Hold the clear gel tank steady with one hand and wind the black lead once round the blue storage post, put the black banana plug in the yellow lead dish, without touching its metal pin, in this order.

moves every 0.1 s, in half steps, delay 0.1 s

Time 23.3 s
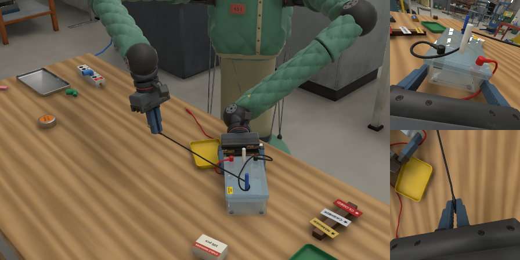C531 R468680545514598489436501423008e418602670 L529702527503529404400500497104e626621629

R519506504500504500500
R519508507499506498500
R520510509498506497500
R519510511496508498500
R520508513498508497500
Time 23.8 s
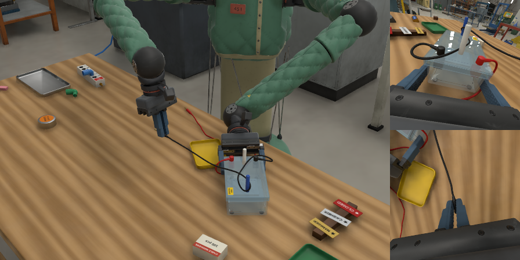C531 R473683546514598487432500426008e418602670 L529702527503528404400500497104e626622629

R517504511
R507500507499502498500
R502496503
hold
hold
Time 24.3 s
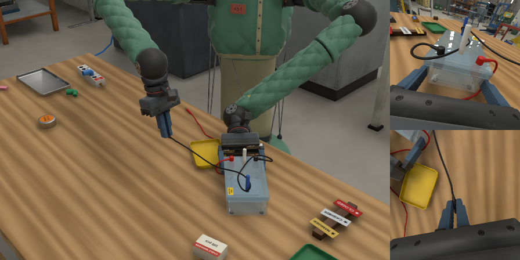C531 R475684547515598486431501428008e417602671 L529702527503528404400500497104e626622629

R513506508498506497500
R524516515495512489500
R539532523492520481500
R549540528491526475500
R558542531487530473500e480530506
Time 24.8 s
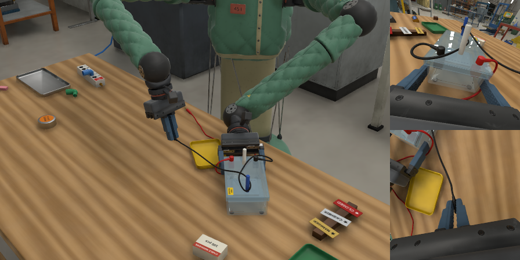C531 R481690551524595479422506438008e412605673 L529702527503528404400500497104e626622629

R566536531484532472500
R571524528484530472500
R574518526487528473500
R568518520486526475500
R560524519487524480500
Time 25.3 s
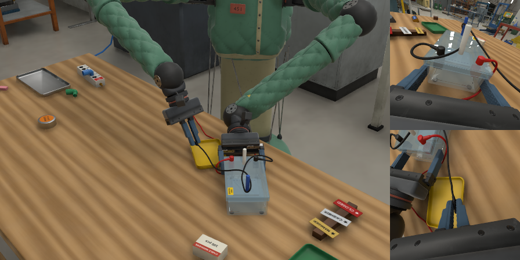C531 R499698557537583459411519458008e409605676 L529702527503528404400500497104e626622629

R539530513492514488500
R519528507e522518479
R507518503e515520483
Re508522487
hold
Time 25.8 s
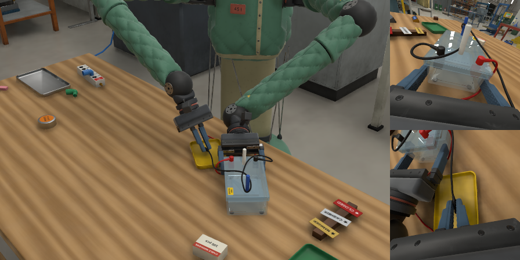C531 R504704558539580454410523463008e412603674 L529702527503528404400500497104e626622629

hold
R502496503500502500536
hold
hold
hold
hold
